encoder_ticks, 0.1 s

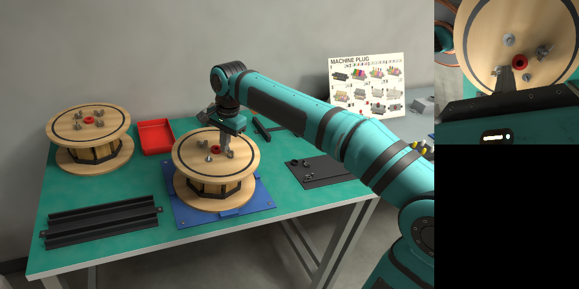R joints 2 -7 100 0 87 77, 588 -17 171, -1 0 -100, 98 19 -1, 0. Camera 38 474 728, 61 -51 -60, -61 -79 5
2069,1972,3188,2048,3033,2929,0

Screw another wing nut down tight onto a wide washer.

2098,1971,3189,2044,3030,2861,0
